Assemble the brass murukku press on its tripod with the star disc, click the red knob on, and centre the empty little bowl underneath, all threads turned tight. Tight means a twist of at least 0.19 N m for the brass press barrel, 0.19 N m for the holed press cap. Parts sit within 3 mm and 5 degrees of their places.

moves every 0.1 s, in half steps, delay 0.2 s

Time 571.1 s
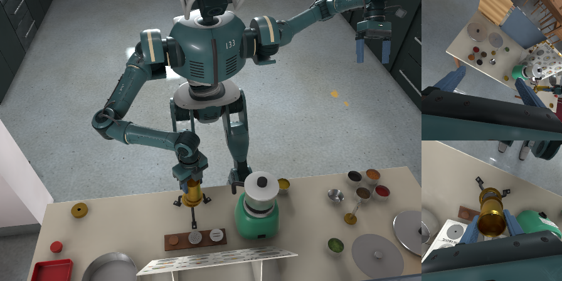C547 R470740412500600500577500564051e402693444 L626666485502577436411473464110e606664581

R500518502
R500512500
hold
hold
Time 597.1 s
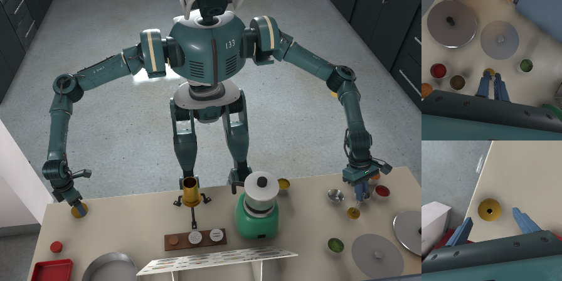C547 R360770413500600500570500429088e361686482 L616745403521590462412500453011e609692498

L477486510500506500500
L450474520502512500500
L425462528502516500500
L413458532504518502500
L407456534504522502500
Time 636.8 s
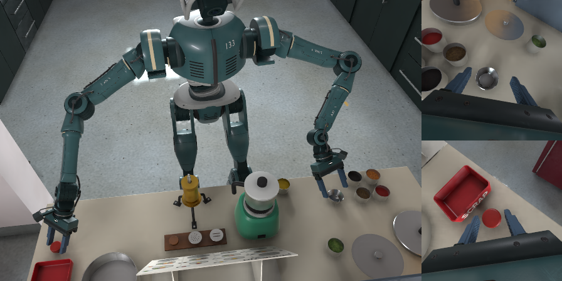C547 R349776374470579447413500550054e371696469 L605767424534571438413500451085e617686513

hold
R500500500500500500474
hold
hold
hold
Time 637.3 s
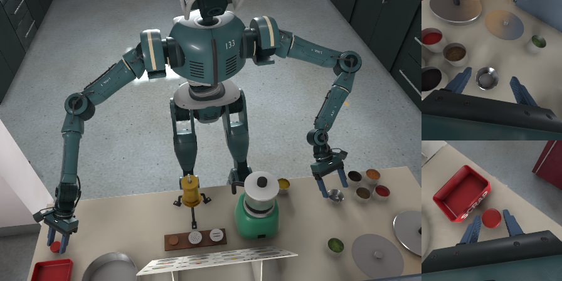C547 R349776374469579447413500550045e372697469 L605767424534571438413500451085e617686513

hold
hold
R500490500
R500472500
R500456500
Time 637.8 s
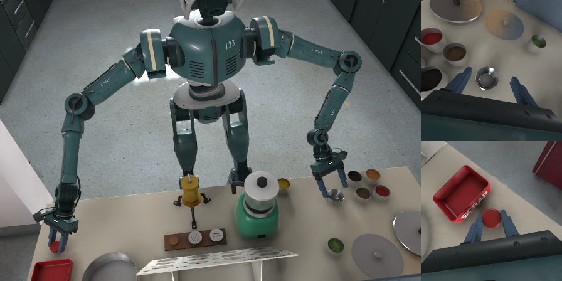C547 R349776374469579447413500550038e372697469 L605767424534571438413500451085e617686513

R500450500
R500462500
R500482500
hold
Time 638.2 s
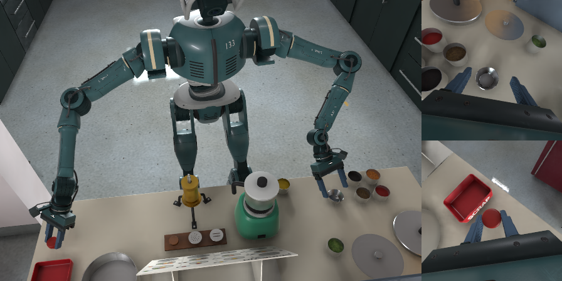C547 R350767374469579446413500550038e369693471 L605767424534571438413500451085e617686513

hold
R527488510504490500500
R558474523506480499500
R581462535508472499500
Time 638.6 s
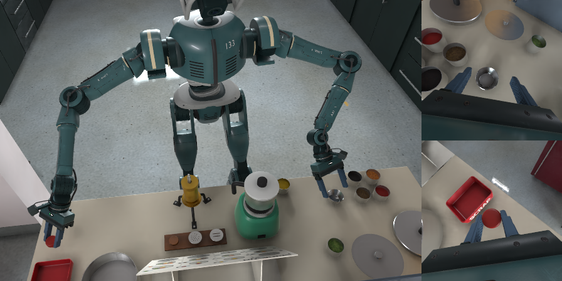C547 R350766375470579447413500549038e368691472 L605767424534571438413500451085e617686513

R595458541510466499500
R601456541510462499500
R603454543508462497500
R603454543506462497500
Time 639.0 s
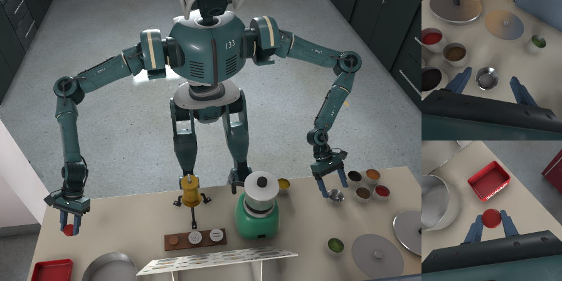C547 R368758382482583447404498529038e363686478 L605767424534571438413500451085e617686513

R601456543506462499500
R601456543504462498500
R603454543504462496500
R603454543502462496500
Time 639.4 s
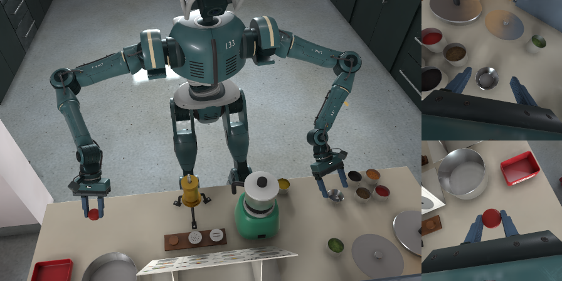C547 R390749391498585448400498502038e360681484 L605767424534571438413500451085e617687513

R603454543500460498500
R603454543500460498500
R601454543498462496500
R601454543496462496500e503494488
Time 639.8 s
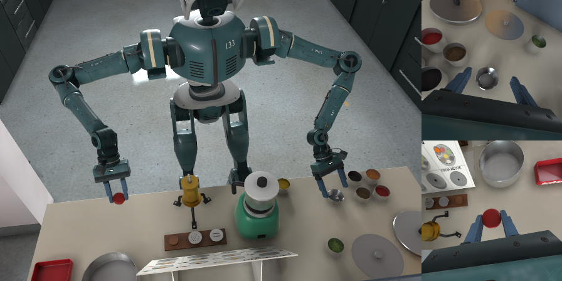C547 R412739400513586450404500473038e359679485 L605767424534571438413500451085e617686513

R600454545496462496500
R600454545496464496500
R600456545494464495500
R599454543493464493500
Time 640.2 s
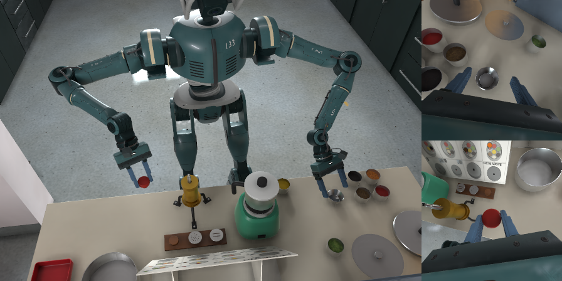C547 R434729409529584454415501448038e360678483 L605767424534571438413500451085e617686513

R595454541493464493500
R577464533492472495500
R558474525494480495500
R531484515496488498500
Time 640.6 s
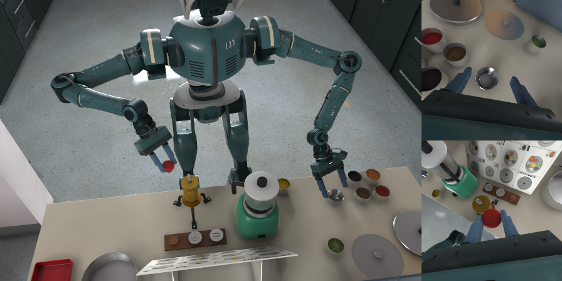C547 R455719418544580460431501427038e364680476 L605767425534571438413500451085e617686513

R510494505
hold
hold
hold
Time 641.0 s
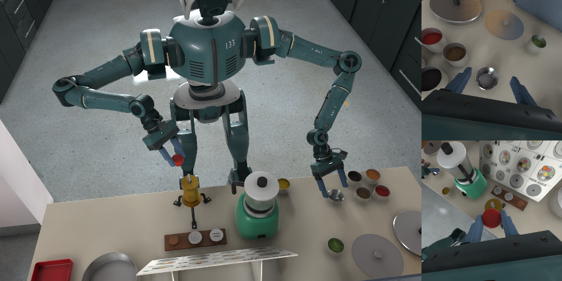C547 R460717421547579461437500423038e366681472 L605767424534571438413500451085e617686513

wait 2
R515504485e512502481
R533508471e528506460
R541508464
R537508467
R524512478
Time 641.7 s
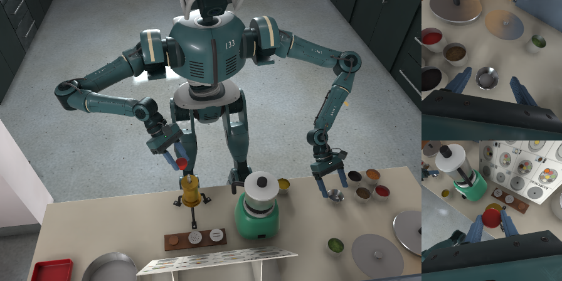C547 R465718416547579461436500423038e369682467 L605767424534571438413500451085e617686513

R511516491
R504518498
R500518500
R500520500
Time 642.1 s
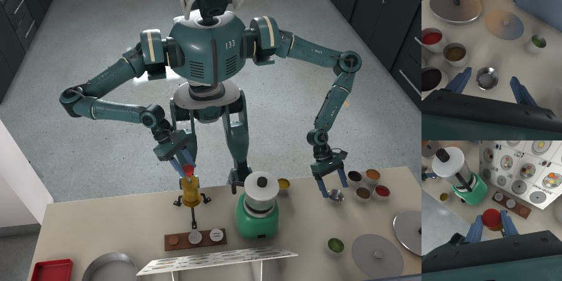C547 R469721412547579461436500423038e374684462 L605767424534571438413500451085e617686513

R500520500500500498500
hold
R498504500
R500504500
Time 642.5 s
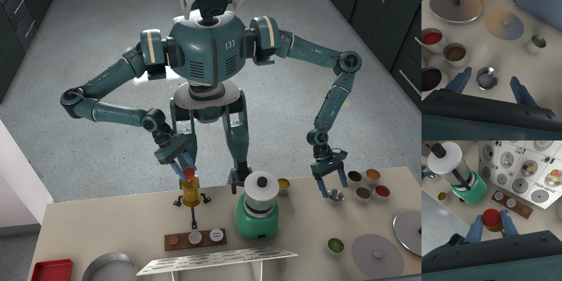C547 R469725412548579461436500423038e374686462 L605767425534571438413500451085e617686513

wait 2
R500510500
R500516500
R500520500
R498526500
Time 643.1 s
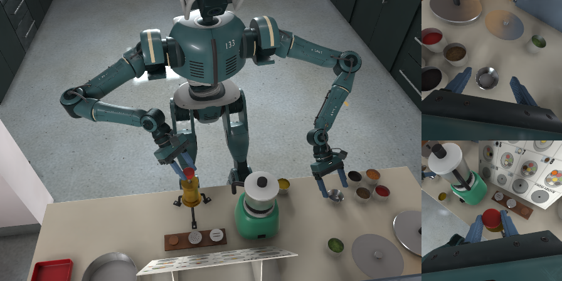C547 R469725412548578460436500423038e374686462 L605767425534571438413500451085e617686513

R498526500
R498522500
R498504500
R498484500
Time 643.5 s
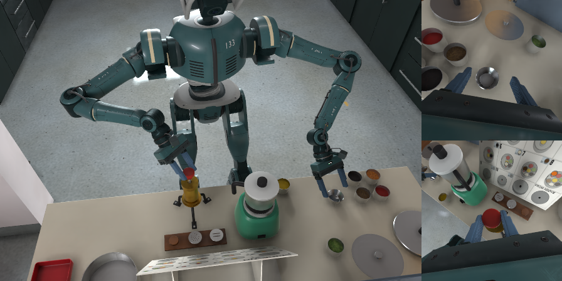C547 R469725412549577460437500423038e373686463 L605767425534571438413500451085e617686513

R500466498
R500454500
R500468500
hold
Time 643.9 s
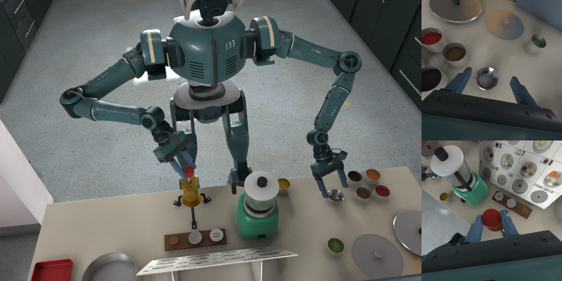C547 R469721412548579462436501423038e374685462 L605767424534571438413500451085e617687513

R500496500
hold
hold
hold
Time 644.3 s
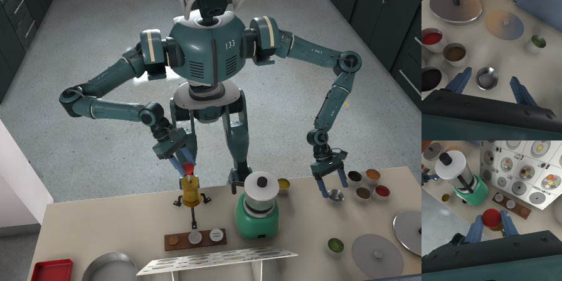C547 R469718412548579461436501423038e374684462 L605767424534571438413500451085e617686513

R500512500
R500524500
R500528500
R500524500
R500518500
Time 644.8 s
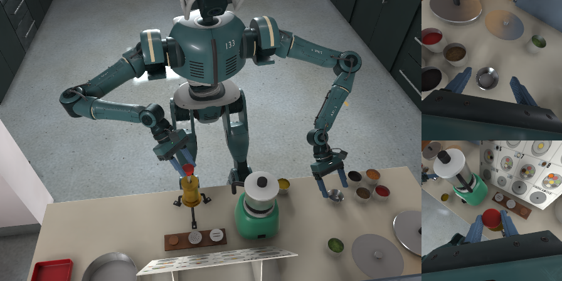C547 R469721412548579461436500423038e374685462 L605767424534571438413500451085e617686513

R500514500
hold
hold
hold
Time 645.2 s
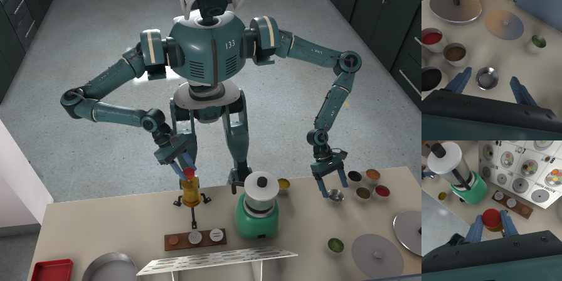C547 R469725412548579461436500423038e374687462 L605767425534571438413500451085e617686513

R500504500500500502524
hold
R500502500500500500500
hold
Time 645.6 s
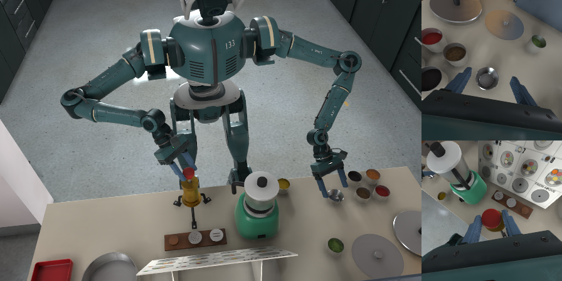C547 R469725412547579461436500423049e374687462 L605767424534571438413500451085e617686513

hold
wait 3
L508516495
L517530491500500500486
L513536493
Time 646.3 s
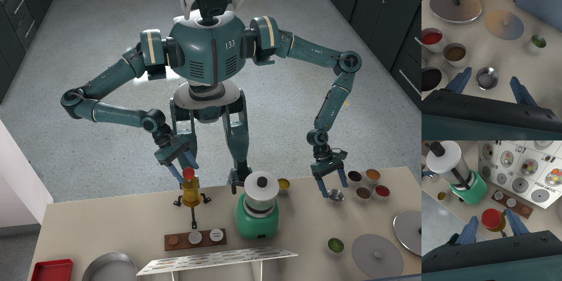C547 R469725413548579461436500423062e374687462 L605767424534571438413500451085e617686513

L506534499
L502528500
L500520500
L500510500
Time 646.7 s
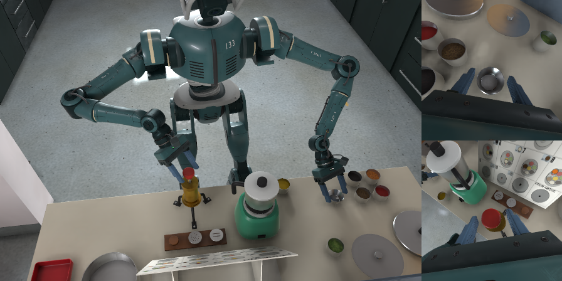C547 R469725412548579461436500423062e374687462 L608775423534571438413500451071e615690511

hold
hold
hold
L500500500502500500477
hold
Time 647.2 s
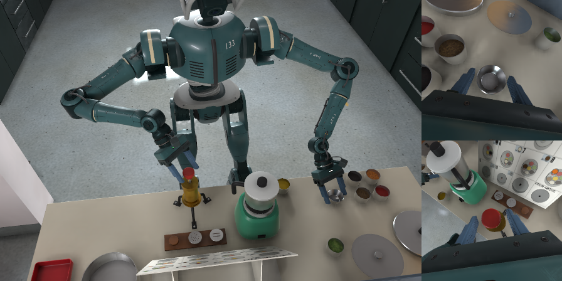C547 R469725412548579461436500423062e374687462 L608777423534571438413500451071e615691510

hold
hold
hold
hold
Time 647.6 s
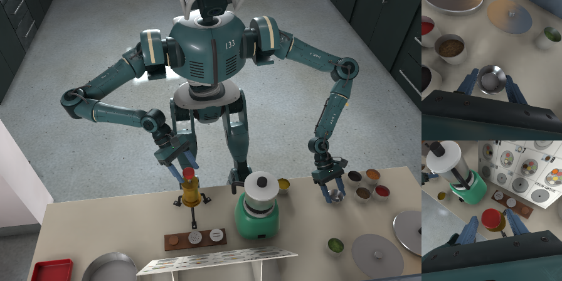C547 R469725412548579461436500423062e374687462 L608777423534571439413500451057e615691510

L500490500
L500472500
L500458498
L502452498
L500462500
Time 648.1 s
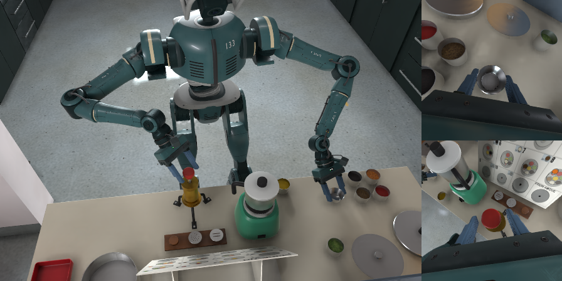C547 R469725412548579461436500423062e374687462 L608773423534571439413500451057e615690511

L500482500
hold
hold
L500500500
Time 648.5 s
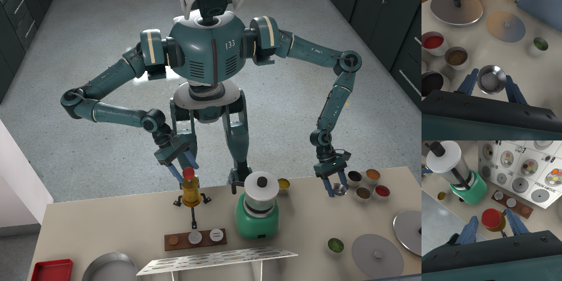C547 R469725413548579461436500423062e374687462 L608767423534571439413500451057e617686513

R494486503 L486496505
R481462510 L461488513500504500500
R459448510502506500540 L436480522500506500500
R437452504504516502540 L415476529500506500500
R420466491506524505540 L403476532500508500500
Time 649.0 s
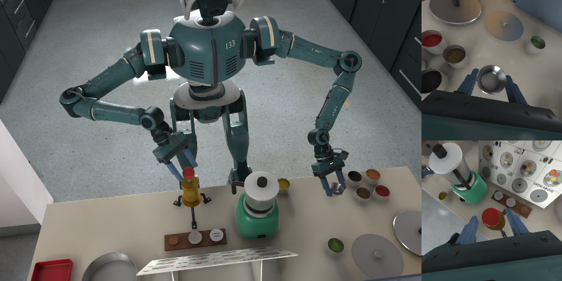C547 R468722413547579461436500423062e372685464 L604766424534571439412500452057e617686513

R409484482506532505534 L399476531500508500500e492502477
R406494474506536505500 L397478531500508500500
R406498472506538505500 L397480529502508502500
R406498468504538502500 L397486529502508502500
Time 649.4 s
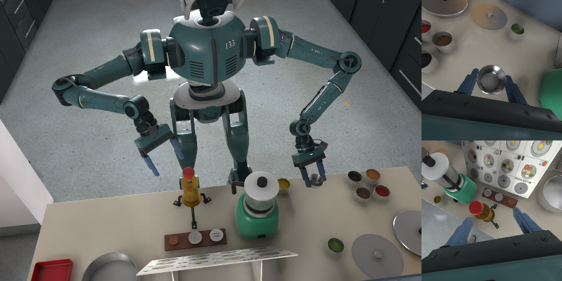C547 R451714412539581456424501435094e365679473 L584760431530571437410500457057e616687511

R407496466502538502500 L397486529500510500500
R407498466502538502500 L395490527500510500500
R406498468502538502500 L397494527500508500500e454528434
R407498466500538502500 L395500525500508500500
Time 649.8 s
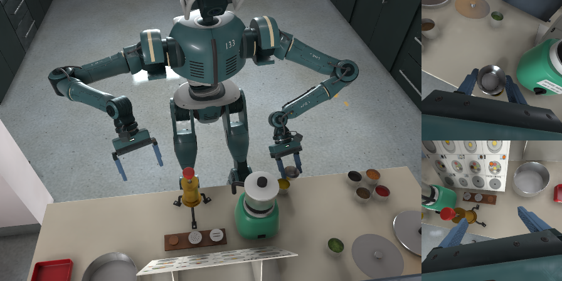C547 R431713406524583450409501459110e360676481 L562757437526572435407500463057e611691502

R407496466498538502500 L396504523500508500500
R414496470496534502500 L394510519500508500500
R428496474496528500500 L394516515500508500500
R451498482496520500500 L393520511500510500500
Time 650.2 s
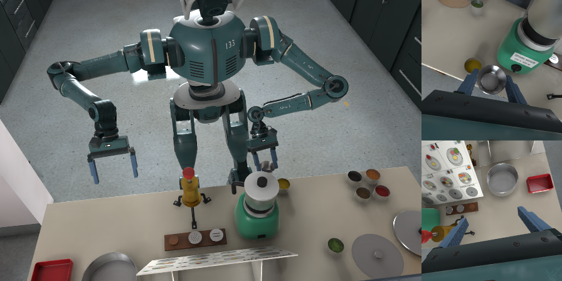C547 R411713399508583445401501486110e358675486 L539756443522572434405500469057e600698488

R479500492 L393520505500510500500
R496500500500502502500 L394520495500508502500
L395522487500508502500
L397522479500510500500
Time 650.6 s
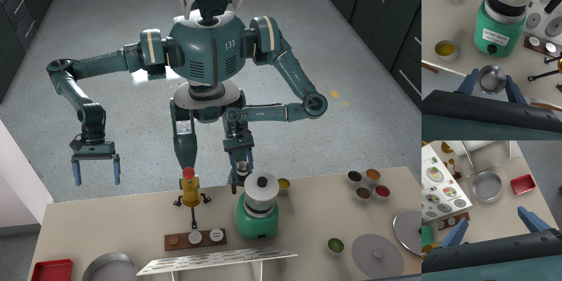C547 R400712395500582442400501501110e358674488 L516760445518572433403500475057e580708477

L398522471500510500500
L399524465500510502500
L401524459500510502500
L407524458500508500500
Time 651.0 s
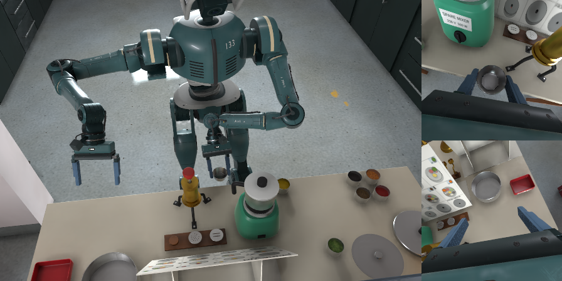C547 R400712395499582443400500501110e358674488 L494765440514572432402500481057e560714472

L415524460498508500500
L433522466498508502500
L458520472
L480522478
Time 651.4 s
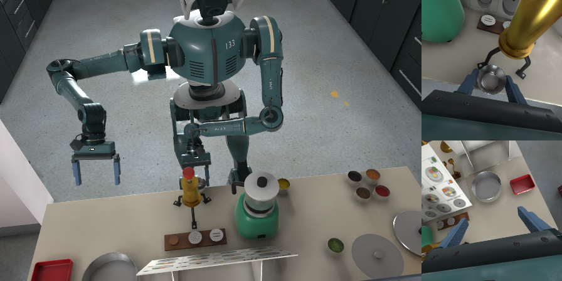C547 R400712395499582443400500501110e358674488 L474770432510571431401500486057e542716471

L492524481
L497520486
hold
hold
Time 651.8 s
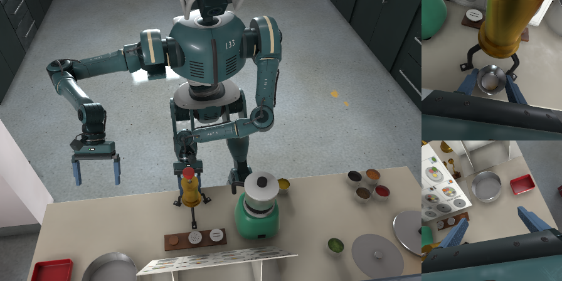C547 R400712395500582443400500501110e358674488 L467775427508571430401499488057e535716472

hold
hold
L500498500500500500510
L500498504500500500508
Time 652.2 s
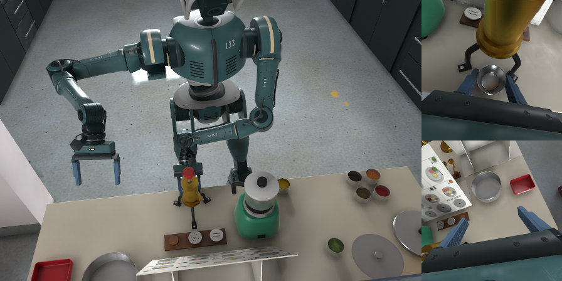C547 R400712395500582443400500501110e358674488 L467776426507571430401499489057e535717472

L498500524
L496504548e498506504
L495504556
L496504550
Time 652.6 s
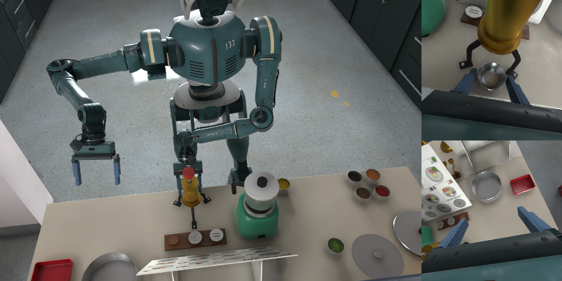C547 R400712395500582443400500501110e358674488 L467776429507571430401499489065e535717472

L497502530
hold
hold
L500502500500500498464
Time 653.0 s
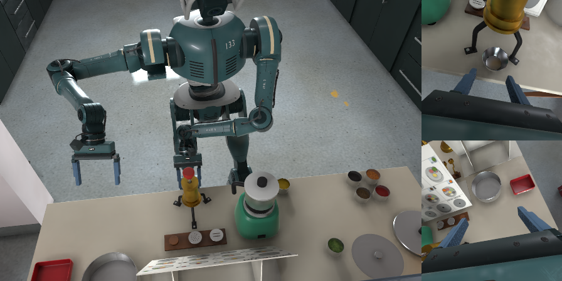C547 R400712395500582443400500501110e358674488 L466777438507571430401499489065e535719474

hold
L500500500
hold
hold
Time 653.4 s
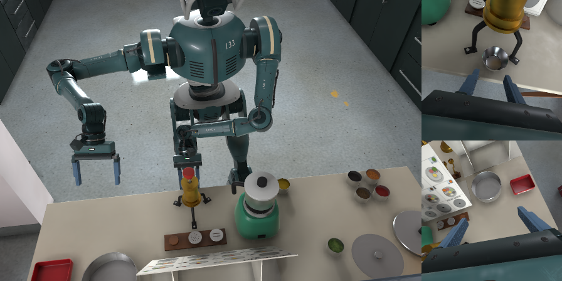C547 R400712395500582443400500501110e358674488 L466777438508571430401500489049e534719474

hold
hold
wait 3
L503500486
L504498472
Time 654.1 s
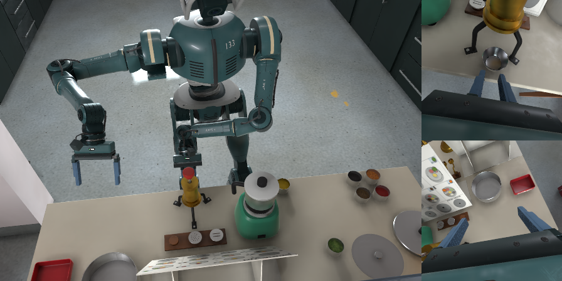C547 R400712395500582443400500501110e358674488 L466777438508571430401500489029e534719474

L507498464
L507498464
L507500464
L507500466
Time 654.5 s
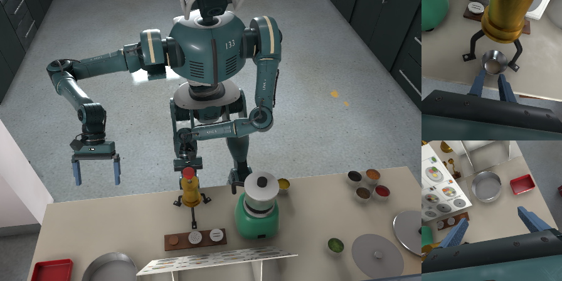C547 R400712395500582443400500501110e358674488 L467777432508571430401500489029e535718473

L507500468
L506500472
L506500476
L504500482
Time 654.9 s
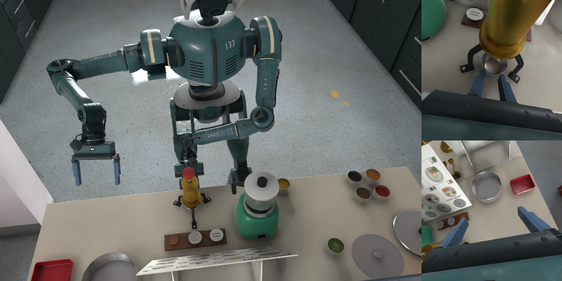C547 R400712395500582443400500501110e358674488 L469777425508571430401500489029e536716471

L501500490
hold
hold
L498496522
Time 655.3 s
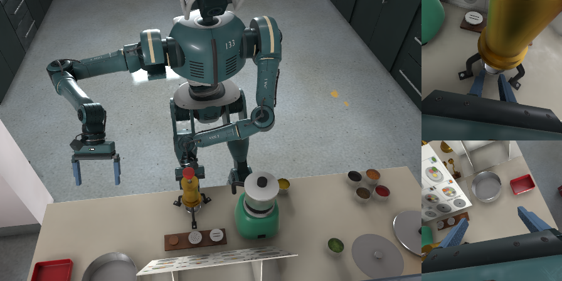C547 R400712395500582443400500501110e358674488 L469777422508571430401500489029e536715471

L494492544500500500540
L493486556500500500540
L493480558500500500540
L495476552500500500540
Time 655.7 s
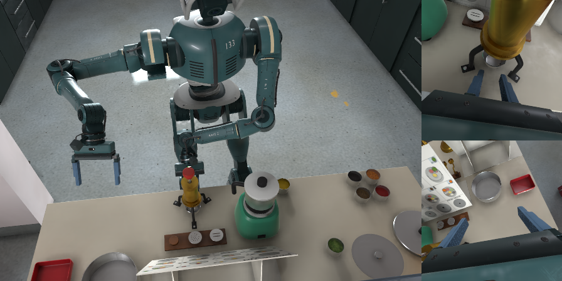C547 R400712395500582443400500501110e358674488 L469775428508571430401500489039e536716471

L496476540500500500540
L498486522500500500540
L499496506500500500539
L500500500
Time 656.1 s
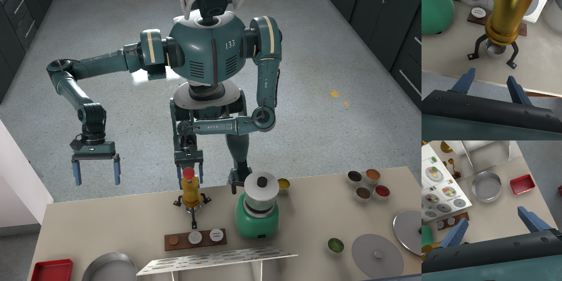C547 R400712395500582443400500501110e358674488 L468770438507571430401500489075e537717472

hold
hold
hold
hold
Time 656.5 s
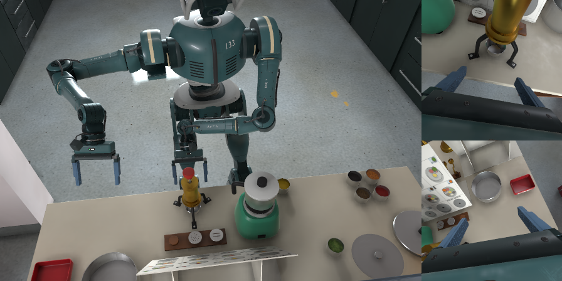C547 R400712395500582443400500501110e358674488 L468770438508571430401500489109e537717472

hold
hold
hold
hold
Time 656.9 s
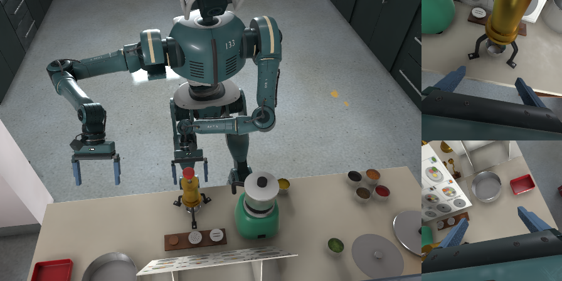C547 R400712395500582443400500501110e358674488 L468770438508571430401500489109e537717472

hold
hold
hold
hold
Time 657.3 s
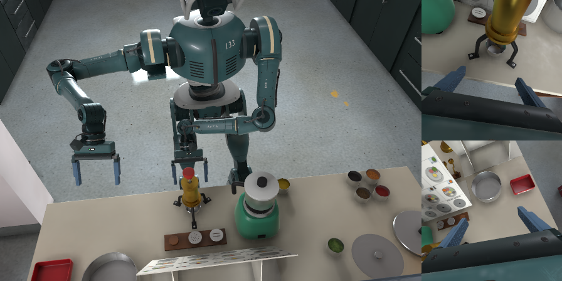C547 R400712395500582443400500501110e358674488 L468770438508571430401500489109e537717472

done
